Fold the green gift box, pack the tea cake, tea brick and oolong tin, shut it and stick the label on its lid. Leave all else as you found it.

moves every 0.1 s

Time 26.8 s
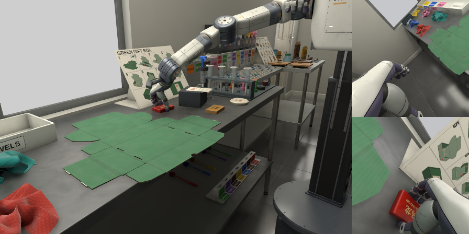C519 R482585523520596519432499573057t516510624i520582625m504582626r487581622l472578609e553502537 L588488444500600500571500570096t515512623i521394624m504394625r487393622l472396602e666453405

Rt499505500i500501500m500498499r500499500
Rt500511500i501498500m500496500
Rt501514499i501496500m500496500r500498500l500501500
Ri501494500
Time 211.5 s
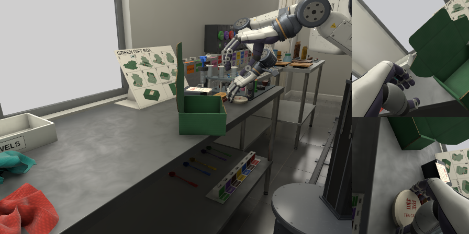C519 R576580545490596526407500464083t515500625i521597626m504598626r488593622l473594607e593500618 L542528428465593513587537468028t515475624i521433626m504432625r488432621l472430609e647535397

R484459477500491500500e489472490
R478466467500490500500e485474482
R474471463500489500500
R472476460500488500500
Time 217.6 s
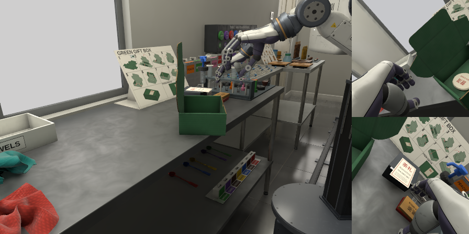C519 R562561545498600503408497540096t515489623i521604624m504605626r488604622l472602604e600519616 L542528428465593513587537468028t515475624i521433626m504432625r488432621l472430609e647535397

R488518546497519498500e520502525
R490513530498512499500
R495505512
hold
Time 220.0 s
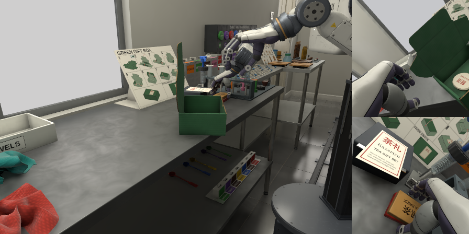C519 R555581560499600500417499556073t515503625i521591626m504591625r488591622l473593608e605519623 L542528428465593513587537468028t515475624i521433626m504432625r488432621l472430609e647535397

Re485474499
Re485474498
Re488479498
hold
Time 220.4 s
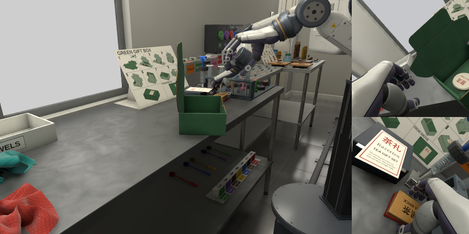C519 R555581560499600500417499556073t515503625i521591626m504591625r488591622l473593608e600509623 L542528428465593513587537468028t515475624i521433626m504432625r488432621l472430609e647535397

hold
hold
hold
Rt500510500i500489500m500488500r500488500l500489501
Rl500488501
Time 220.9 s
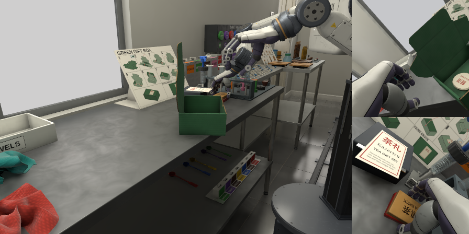C519 R555581560500600500417500556061t515508625i521585626m504584625r488584622l473585609e599508622 L542528428465593513587537468028t515475624i521433626m504432625r488432621l472430609e647535397

Rt500509500i500489500m500488500r500488500l500487500
Rt500509500i500489500m500493500r500495500l500495500
Rt500497500i500495500m500501500r500495500l500494500
Rt500503499i500500499m500500499r500499500l500498500
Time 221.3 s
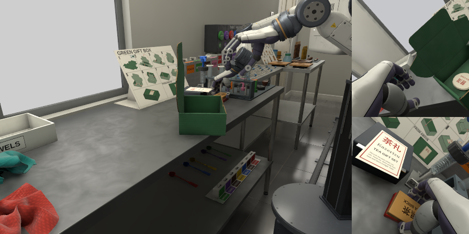C519 R555581560500600500417500556053t515509625i521577626m504579625r488577622l473576609e599508622 L542528428465593513587537468028t515475624i521433626m504432625r488432621l472430609e647535397

Rt500509499i500499499m500498499r500499500
Rt500515498i500496499m500496499
Rt500513499m500497500
Rt500514498i500492499m500494499r500498499l499498500
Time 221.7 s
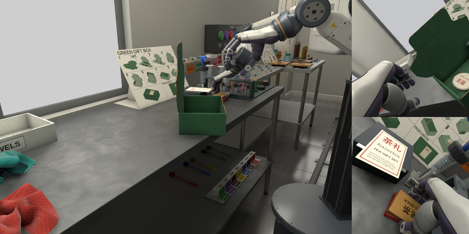C519 R555581560500600500417500556051t516513624i521579625m504578625r488578622l473576609e599508622 L542528428465593513587537468028t515475624i521433626m504432625r488432621l472430609e647535397

R503490496i500491499
R509472491500499500500l500498500
R516459483500498500500t499513499r500499500e493486497
R521458476500496500500e489485492
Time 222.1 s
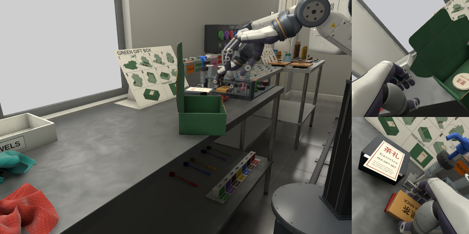C519 R560569555499600500416500554050t516512624i521577625m504577625r488577621l473574609e598505622 L542528428465593513587537468028t515475624i521433626m504432625r488432621l472430609e647535397

R517466467500495500500e484490481
R505475459500494500500e480495472
R491483454500493500500e478497464
R482490452500492499500e479497461
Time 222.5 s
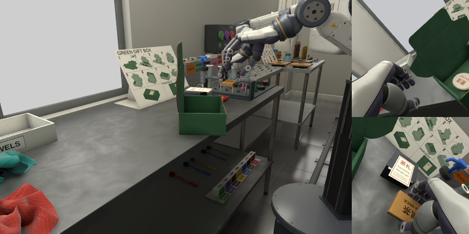C519 R561560539499600500411499546050t515512624i521577625m504577625r488577622l473573609e591503612 L542528428465593513587537468028t515475624i521433626m504432625r488432621l472430609e648535397

R476494453500491499500e482497462
R473496454500491500500e484496461
R470497457500491500500e487496464
R467498459500490501500e489494466
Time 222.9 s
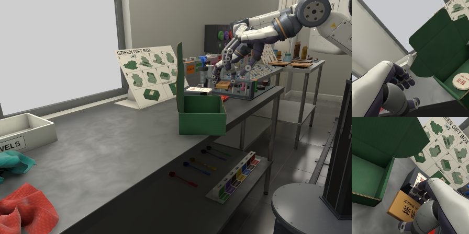C519 R549558520500600500406500535050t515512624i521577625m504577625r488577622l473573609e584501596 L542528428465593513587537468028t515475624i521433626m504432625r488432621l472430609e647535397

R464498461499489501500
R463499462499489501500
R462499462499489500500
R462500462500489500500
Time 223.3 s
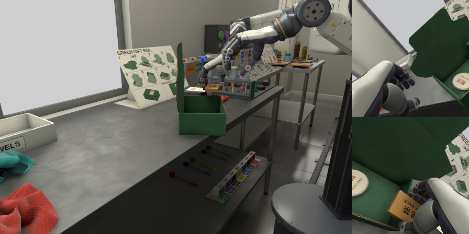C519 R535558504501600500402501520050t515512624i521577625m504577625r488578622l473573609e581500582 L542528428465593513587537468028t515475624i521433626m504432625r488432621l472430609e647535397

R465505465500490501500
R469514469500491501500e501503466
R479522479499494501500t501515498i500493499e503509475
R489527491499497501500e504514486
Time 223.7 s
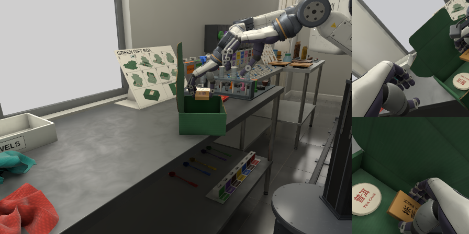C519 R524564493500600500400500509050t515512624i521577625m504577625r488578622l473573609e581501568 L542528428465593513587537468028t515475624i521433626m504432625r488432621l472430609e647535397

R497529499e507523496
R500530501e508525497
R500530501
R500529500
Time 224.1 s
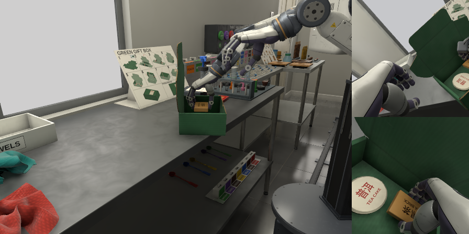C519 R523576493500600500400500509050t516512624i521578625m504577625r488578622l473573609e584510565 L542528428465593513587537468028t515475624i521433626m504432625r488432621l472430609e648535397

R500524500
R500517500t500514499
R500510501e504510498
R500508501e504511498
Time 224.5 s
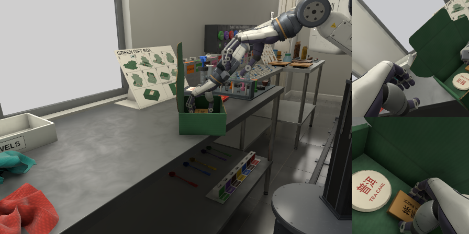C519 R524583493500600499400500509050t516512624i521577625m504577625r488577622l473573609e586514564 L542528428465593513587537468028t515475624i521433626m504432625r488432621l472430609e648535397

R500506500e504509498
R500503499
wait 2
R500500501t500511499i500495500m500496500
Rt500504500i500498500m500499500r500499500
Rt500499500i500501500m500501500r500501500l500501500
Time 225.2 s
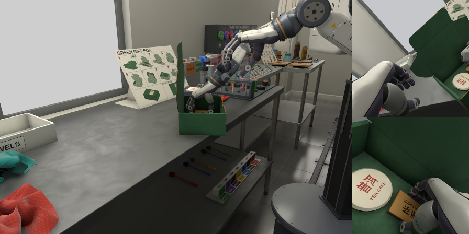C519 R523584493500600499400500509051t516512625i521578625m504578625r488578622l473573609e587517563 L542528428465593513587537468028t515475624i521433626m504432625r488432621l472430609e648535397

Rt500497500i500503500m500503500r500503500l500504500
Rt500495500i500505500m500505500r500506500l500506500
Rt500494500i500508500m500508500r500509500l500512501
Rt500497500i500506500
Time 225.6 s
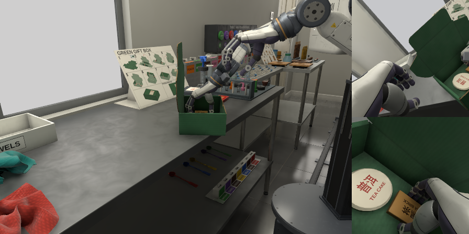C519 R523584493500600499400500509062t516507625i521584626m504583625r487584622l473582610e587517563 L542528428465593513587537468028t515475624i521433626m504432625r488432621l472430609e648535397

hold
R500497500t500501500l500503499
R500478500501501500500
R501458500502502500500
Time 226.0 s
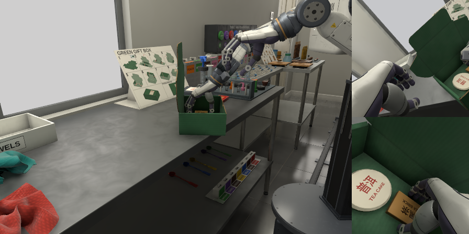C519 R523581493500600500400500509066t515506625i521587625m504587625r487587622l473587610e587515564 L542528428465593513587537468028t515475624i521433626m504432625r488432621l472430609e648535397

R503446503502503499500
R509449508503504498500e490475511
R518463521504506498500e492481521
R528478532505508498500e496490529
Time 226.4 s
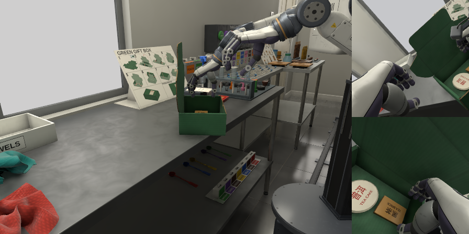C519 R527561497501600504401500515065t515506625i521587625m504587625r487587622l473587610e583506569 L542528428465593513587537468028t515475624i521433626m504432625r488432621l472430609e648535397

R535492540505509498500e500500534
R537497541505509498500e502502533
R537500542506509498500
R537500541506509497500
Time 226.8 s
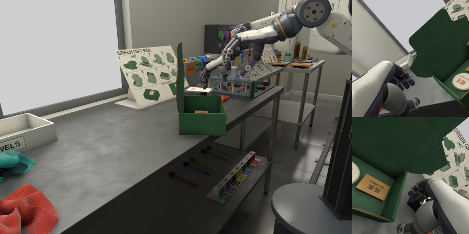C519 R541559514503599510404500527065t515506625i521587625m504587625r487587622l473587610e583507583 L542528428465593513587537468028t515475624i521433626m504432625r488432621l472430609e648535397

R537501541506509497500
R537501542506509497500e505497529
R535502543506509498500e502483529
R531504544506509498500e500471528
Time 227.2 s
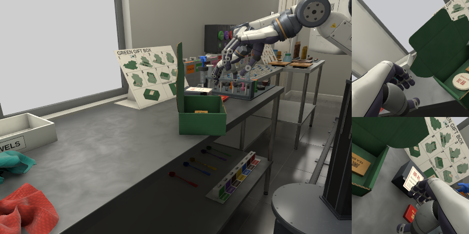C519 R556558531508598517408500539065t515506625i521587625m504587625r487587622l473587610e585505595 L542528428465593513587537468028t515475624i521433626m504432625r488432621l472430609e647535397

R519512546505508497500e501468527
R506520548504507497500e505476528
R493526549504507498500e509491527
R487527543503506498500e510502522
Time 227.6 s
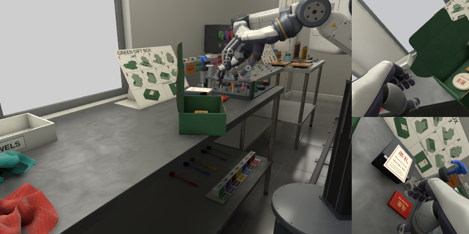C519 R560565550512597522413500548065t515506625i521587625m504587625r487587622l473587610e587496607 L542528428465593513587537468028t515475624i521433626m504432625r488432621l472430609e648535397

R490518527502503499500
R496507511
hold
hold
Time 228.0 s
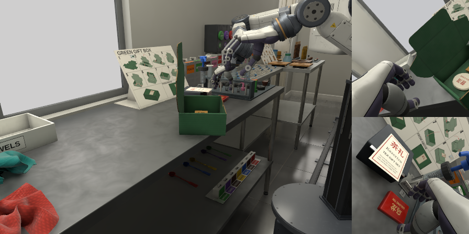C519 R557570557514596523414500551065t515506625i521587625m504587625r487587622l473587610e589497611 L542528428465593513587537468028t515475624i521433626m504432625r488432621l472430609e647535397

hold
R497511503t500495500i500505500m500505500r500505500l499507498
R494522507
R495528507500501499500i500504500m500504500r500504500
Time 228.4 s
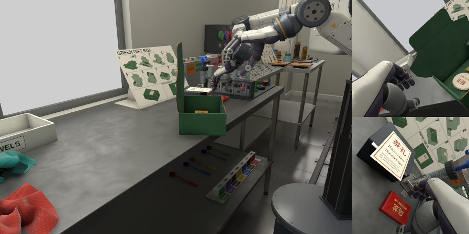C519 R556574558514596524414500551073t515503625i521591626m504591625r487591622l473591608e589499611 L542528428465593513587537468028t515475624i521433626m504432625r488432621l472430609e647535397

R496526504
R499521501
R499514500
R500510500e499502496
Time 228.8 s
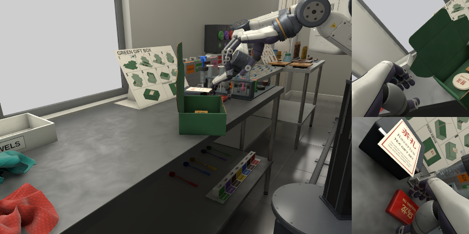C519 R555583559515596523414501551075t515501625i521592626m504592625r487593622l472593608e590504610 L542528428465593513587537468028t515475624i521433626m504432625r488432621l472430609e647535397

R500509501
R500506500
hold
hold
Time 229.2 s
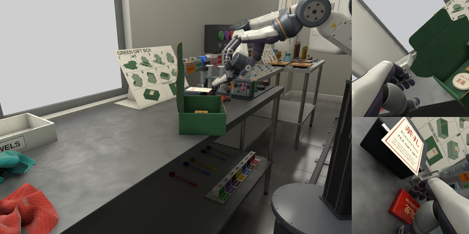C519 R555585559514596523414500552075t515501625i521592625m504592625r487593622l472593608e590504609 L542528428465593513587537468028t515475624i521433626m504432625r488432621l472430609e648535397

hold
Rt500511500i500489500m500488500r500488500l500488501
hold
Rt500510500i500488500m500488500r500488500l500488500
Rt500510500i501488500m500495500r500495500l500496500
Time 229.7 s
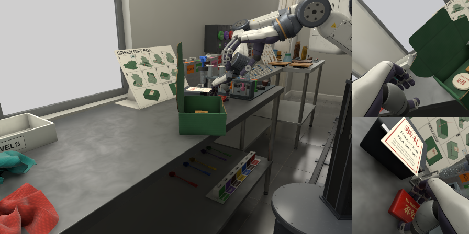C519 R555585560514596524414500552057t516510625i520584625m504581626r487581622l473580609e590504609 L542528428465593513587537468028t515475624i521433626m504432625r488432621l472430609e648535397

Rt499499500i501500500m500499500r500497500l500499500
Rt499504499i501501500m500499499r500499500l500501500
Rt500510499i500499500m500497499
Rt500513499i500497500r500499500
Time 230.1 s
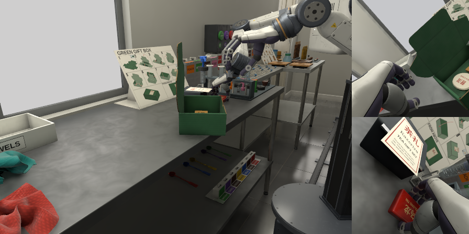C519 R555585559514596524414500552055t516511624i521582625m504581625r487580622l473579609e590504609 L542528428465593513587537468028t515475624i521433626m504432625r488432621l472430609e648535397

Rm501496499r500498499
Rt499513499i500494500m501492499l500497500
R504491497
R509472492500499499500
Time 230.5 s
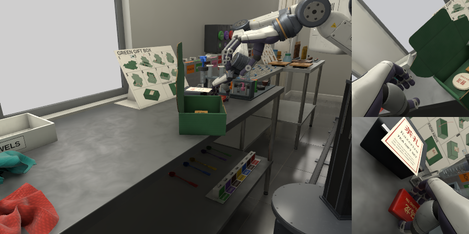C519 R556584559514596524414500551053t516513625i520581625m504581626r487579621l473577609e590504609 L542528428465593513587537468028t515475624i521433626m504432625r488432621l472430609e648535397

R514456485500498500500
R520453479500497500500e492478494
R518459471500496500500e485468480
R508466462501495500500e480461465
